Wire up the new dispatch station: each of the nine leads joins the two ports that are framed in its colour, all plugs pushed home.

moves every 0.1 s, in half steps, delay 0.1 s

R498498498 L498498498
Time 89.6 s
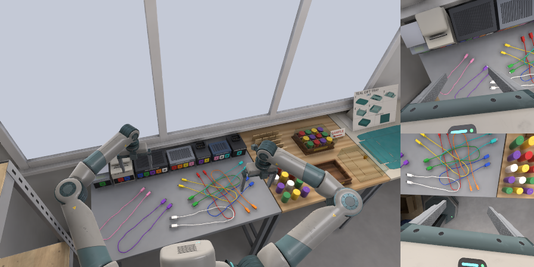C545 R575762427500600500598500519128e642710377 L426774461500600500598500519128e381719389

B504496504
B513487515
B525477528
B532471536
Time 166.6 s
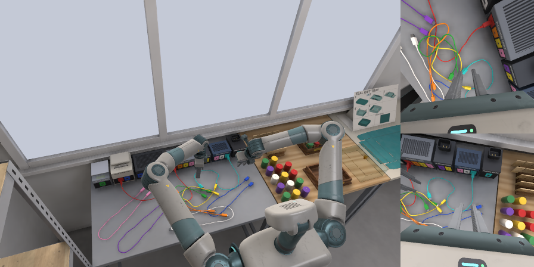C545 R567783480489593535596501530025e656701460 L507809479499600497492503600028e460722412

R526400415e528436454 L498516498493410503500
R521420433 L498516500494410501500
R514444454 L498516498492412499500
R508470475 L498516498492410499500
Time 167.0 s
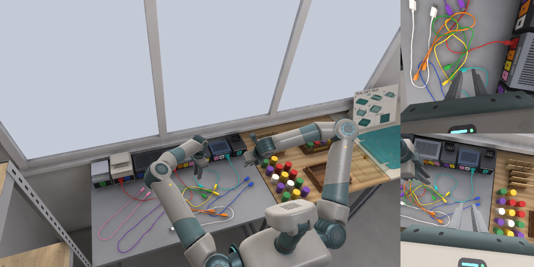C545 R572767466489593535595501530025e662689452 L506813479501600491440507579028e462723414

L498518498492410499500e502506502
L498518498492410497500
L498516498495412495500
L498516498495412495500
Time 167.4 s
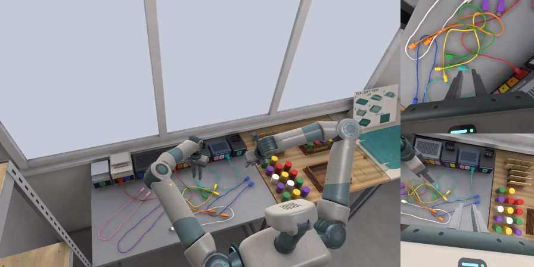C545 R573764464489593534596500530025e663687450 L506816479508599488407512534028e462724415

L496516497495412495500
L498516498495410493500
L498516498497410491500
L498514498499414492500e477490480
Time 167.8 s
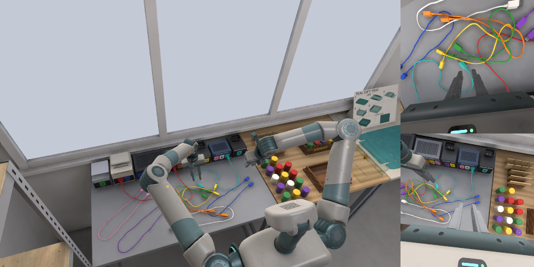C545 R573764464489593534596500530025e663687450 L505820479519598494406516471028e456725411

L500514498499420494500e483488483
L498514498501440496500
L500514498501462496500
L500508498500482498500
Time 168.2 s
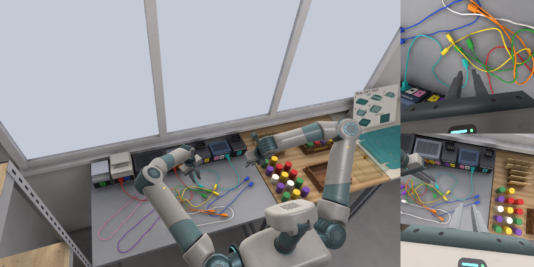C545 R573764464489593534596500530025e663687450 L505822479523597502424519438028e454723408

L500504498
hold
L500498498
hold
L500500498500500500488
L502506500
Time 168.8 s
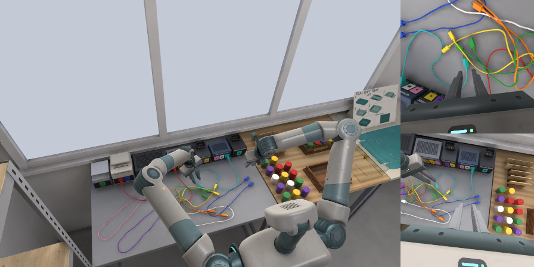C545 R573764464489593534596500530025e663687450 L505824479523597503427519434028e453723407

L504514501
L506526503
L508534503502500502500
L508534503
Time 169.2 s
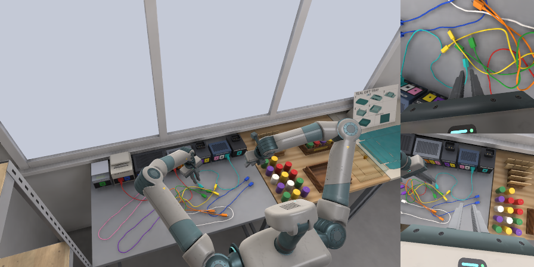C545 R573764464489593534596500530025e663687450 L506827479523597503427519434016e454726409

L508528503
L504518501
L502510500
hold
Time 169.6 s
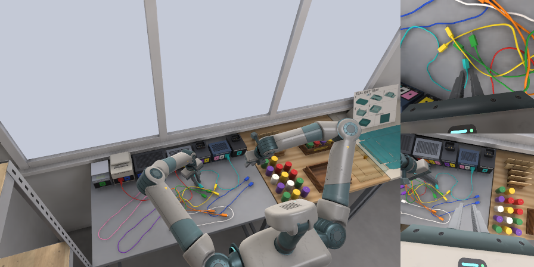C545 R573764464489593534596500530025e663687450 L507832480522597503427519434016e455728410

L500500498
hold
hold
L500498498500500500484
hold
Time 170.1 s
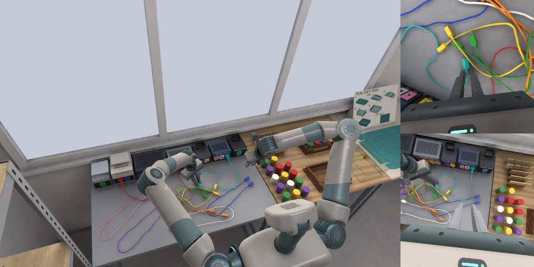C545 R573764464489593534596500530025e663687450 L507833480522597503427519434016e455728411

hold
hold
L495496503
L486492514
L480472521500504500500
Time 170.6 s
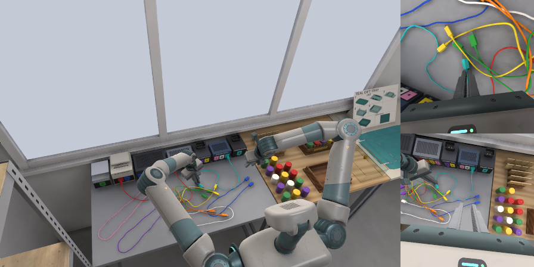C545 R573764464489593534596500530025e663687450 L507833480522597503427519434005e455728411

L481438519500508502500
L488416512500524510500
L495414505500548522500
L500420500501570533500
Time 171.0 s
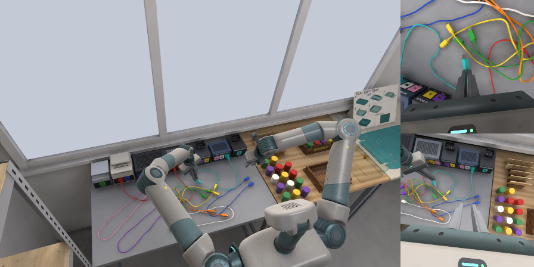C545 R573764464489593534596500530025e663687450 L503824484521598502423518439004e456725410

L502426498504580537500e561438522
L500428498508582536500
L500428498512582535500
L505428497517584531500
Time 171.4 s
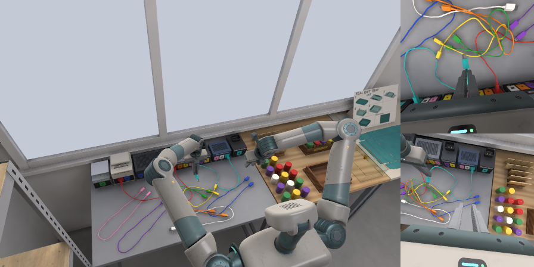C545 R573764464489593534596500530025e663687450 L503810484500600499402500481005e465714413

L513430496521586530500
R496502501495502503507 L527438494526586525500
R492508509487504508500 L542448491529586521500
R484518524471508517500 L554460491530586517500e481464466
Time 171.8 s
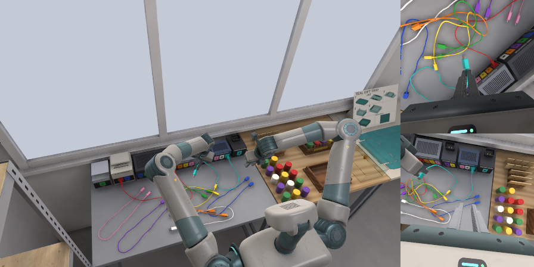C545 R572765465488594533596502529032e664689451 L506797484484597520411477538005e466701408

R473532540453512529500 L560472490532588513500e475476467
R463542553439514540500 L567484489533590510500e461494467
R460548558431512547500 L569492489534590504500e445516466
R457548562434508554500 L571496487535592500500e435536467
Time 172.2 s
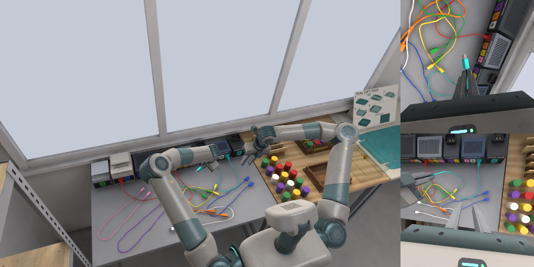C545 R568769471476597509595522520032e669700456 L516792483491590544441460570005e462697403

R455548561440502557500 L569498487536592494500e429550466
R455548561445496562500 L569498485534594489500e431558466
R456550560451492563500 L569498485533594487500e444546470
R461544550462492557500 L559500487527582486500e472522483
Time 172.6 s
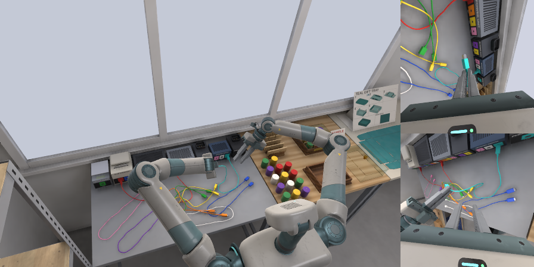C545 R560779482445579472582557502032e674727464 L529792481523578558486443581005e451704396

R469530529477492541500 L542498493518558489500e499496496
R478518512489494529500 L525496496512536490500e521472506
R481510503494494521500 L525498496509526493500e565430521
R483512503495496517500 L519496497509524493500e599400527
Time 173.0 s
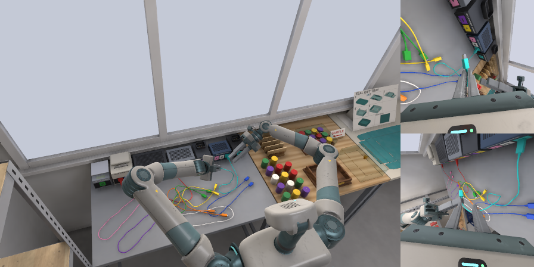C545 R554785489428554456563577492032e670748467 L538792480552568552514433573005e448705394

R483512503493494517500 L517496497507524495500e585422524
R485512506493494517500 L512496498507522495500e552462519
R479512503493494515500 L515500492505524497500e525496520
R470514495496496513500 L517500493507528495500e513512520
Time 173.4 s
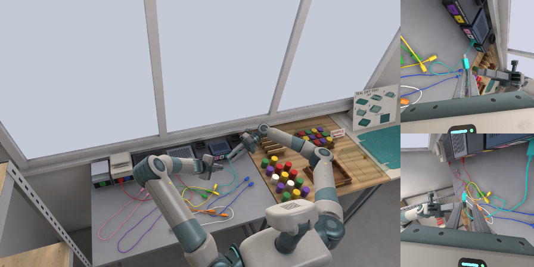C545 R551788491424542451553584491032e666757468 L541792480563563547523428566005e460693398

R471514489496496510500 L517500493505526493500e509518520
R482508489 L511500494505516495500
R493502495
L501498496502502500500
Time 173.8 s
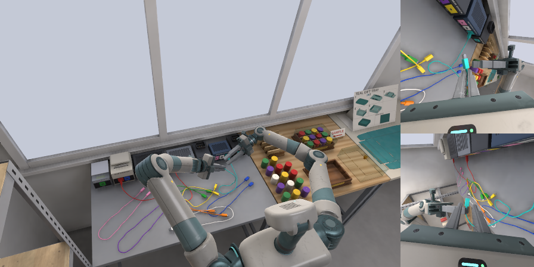C545 R547790490423537448549587490032e663761468 L544792479570559539529426560005e461695400

L501498496
hold
hold
R497500495
